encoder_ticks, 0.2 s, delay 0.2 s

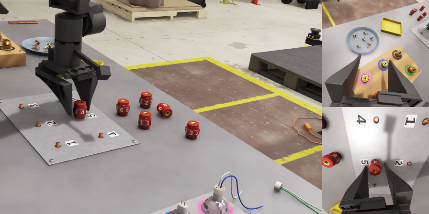R joints 31 22 100 58 90 -80, 384 -154 26, 0 0 -100, -93 -36 0, 46. L joints -49 -15 143 45 39 100, 315 352 109, 64 -45 -62, -57 -82 2, 75. Camera 60 -1019 454, 48 78 -40, 87 -47 12
2404,2301,3182,2706,3071,1139,46,1486,1878,3680,2558,2489,3182,75

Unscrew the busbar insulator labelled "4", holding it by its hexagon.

2367,2381,3065,2742,3071,1675,46,1486,1878,3680,2558,2489,3182,75
